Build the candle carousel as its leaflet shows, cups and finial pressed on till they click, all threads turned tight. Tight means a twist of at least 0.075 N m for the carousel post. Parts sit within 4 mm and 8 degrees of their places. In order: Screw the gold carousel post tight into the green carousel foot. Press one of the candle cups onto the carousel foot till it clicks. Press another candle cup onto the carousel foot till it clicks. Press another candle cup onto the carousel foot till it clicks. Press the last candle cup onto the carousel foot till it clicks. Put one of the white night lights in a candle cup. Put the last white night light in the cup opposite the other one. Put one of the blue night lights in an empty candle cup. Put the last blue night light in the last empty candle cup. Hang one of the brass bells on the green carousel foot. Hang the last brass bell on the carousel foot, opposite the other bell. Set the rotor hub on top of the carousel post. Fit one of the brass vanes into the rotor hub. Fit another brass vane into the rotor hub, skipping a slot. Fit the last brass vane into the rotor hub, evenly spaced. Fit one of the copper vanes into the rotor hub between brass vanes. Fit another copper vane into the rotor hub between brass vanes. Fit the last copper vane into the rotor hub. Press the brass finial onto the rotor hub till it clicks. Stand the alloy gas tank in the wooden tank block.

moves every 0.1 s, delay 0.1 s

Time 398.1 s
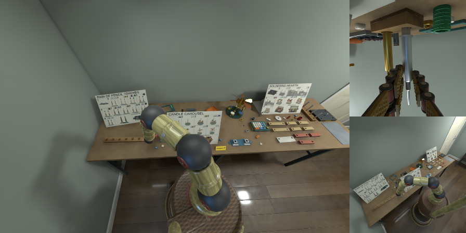C552 R490707411553510584415500553017e479602326

R501502500
R501502499
R501501499
R502501499
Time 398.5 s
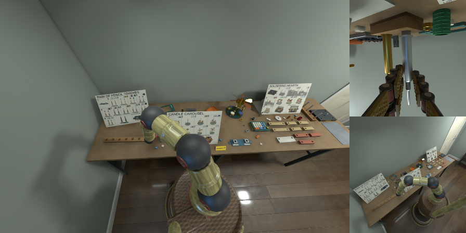C552 R490708411553510584415500553017e478603326

R502501500
R501501499
R501501499
hold
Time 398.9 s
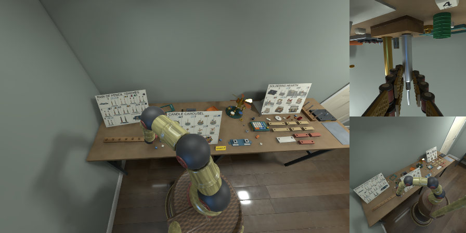C552 R490709411553510584415500553017e478604326

hold
hold
hold
R501499500
R501500500
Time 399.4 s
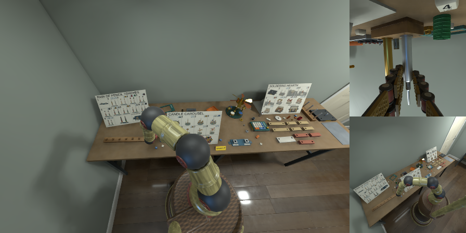C552 R490710411553510584415500553017e478605326

hold
R501498499
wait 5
R502498500500500500522
hold
hold
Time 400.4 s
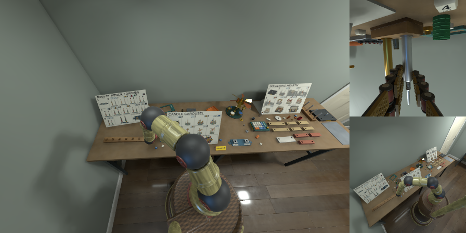C552 R490710411553510584415500553017e478605326

R501499499
hold
hold
R501498499
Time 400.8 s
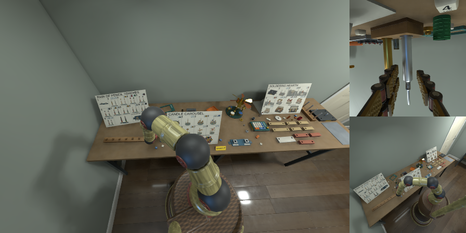C552 R490710411553510584415500553039e478605327

R499497495
R495496489500500500505
R491495485
R488493484
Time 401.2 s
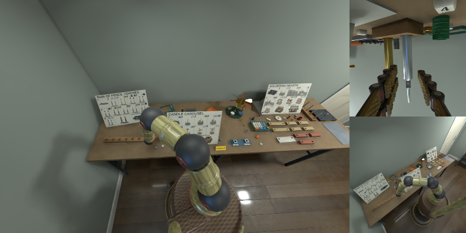C552 R489710409553510584415501553040e477604325

R483489485
R478485487
R476482489
R475480490
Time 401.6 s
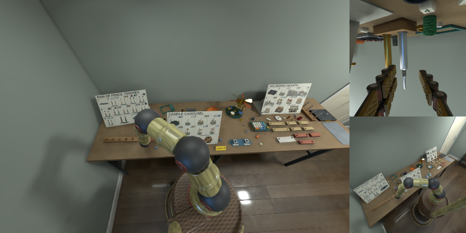C552 R481706403552510585415501553045e473601320

R474479489
R474480489500500500540
R474480490500500500540
R475480491500500500540
